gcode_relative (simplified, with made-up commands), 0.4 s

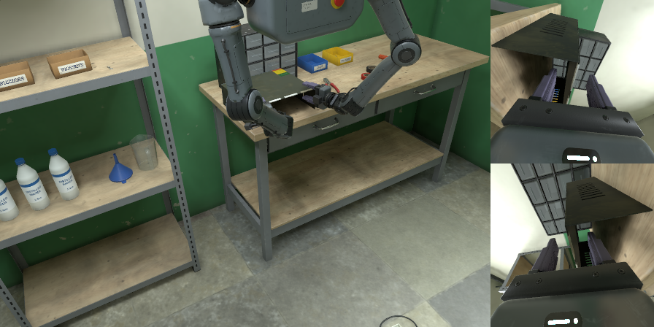R 351 -267 1004, 98 22 0, 0 0 -100, 57. L 352 -24 1004, 97 -23 0, 0 1 100, 58. Base. Camera -1005 693 1781, 74 -34 -57, -46 -88 -7

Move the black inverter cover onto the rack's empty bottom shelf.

T1 G91 G1 X39.9 Y8.1 Z-0.5 A0.0 B-0.2 C-0.1 S57.1
T2 G91 G1 X39.8 Y-9.2 Z0.0 A0.0 B0.0 C0.0 S54.7
